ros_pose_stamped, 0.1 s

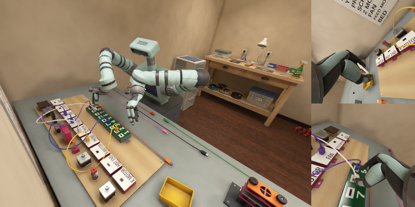R 584 -37 85, 32 -5 -95, -28 -96 -4, 17, tips 13 19 104, 12 60 105, 5 37 62. L 584 330 179, 9 42 -90, -87 -40 -28, 18, tips 13 -18 104, 13 -60 106, 6 -37 62. Base. Camera 911 686 565, -68 -53 -51, -67 74 12
right_pose: {position: {x: 0.5844, y: -0.0372, z: 0.0845}, orientation: {x: 0.976, y: -0.143, z: 0.164, w: 0.002}}
right_gripper: {position: 0.0173}
right_thumb: {thumb_x: 0.0128, thumb_y: 0.0185, thumb_z: 0.1042}
right_index: {index_x: 0.0125, index_y: 0.0601, index_z: 0.1052}
right_middle: {middle_x: 0.0054, middle_y: 0.0367, middle_z: 0.0621}
left_pose: {position: {x: 0.5837, y: 0.3298, z: 0.1793}, orientation: {x: -0.835, y: 0.505, z: 0.071, w: 0.209}}
left_gripper: {position: 0.0177}
left_thumb: {thumb_x: 0.0133, thumb_y: -0.0179, thumb_z: 0.1045}
left_index: {index_x: 0.0130, index_y: -0.0599, index_z: 0.1056}
left_middle: {middle_x: 0.0055, middle_y: -0.0366, middle_z: 0.0622}
base: {forward: 0.0000, left: 0.0000, turn_left: 0.000}

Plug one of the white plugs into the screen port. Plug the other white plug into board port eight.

right_pose: {position: {x: 0.5844, y: -0.0364, z: 0.0828}, orientation: {x: 0.979, y: -0.187, z: 0.077, w: 0.001}}
right_gripper: {position: 0.0172}
right_thumb: {thumb_x: 0.0129, thumb_y: 0.0183, thumb_z: 0.1042}
right_index: {index_x: 0.0124, index_y: 0.0602, index_z: 0.1052}
right_middle: {middle_x: 0.0053, middle_y: 0.0366, middle_z: 0.0614}
left_pose: {position: {x: 0.5838, y: 0.3299, z: 0.1792}, orientation: {x: -0.835, y: 0.505, z: 0.071, w: 0.209}}
left_thumb: {thumb_x: 0.0132, thumb_y: -0.0171, thumb_z: 0.1045}
left_index: {index_x: 0.0121, index_y: -0.0602, index_z: 0.1056}
left_middle: {middle_x: 0.0055, middle_y: -0.0367, middle_z: 0.0616}
base: {forward: 0.0002, left: 0.0000, turn_left: 0.000}
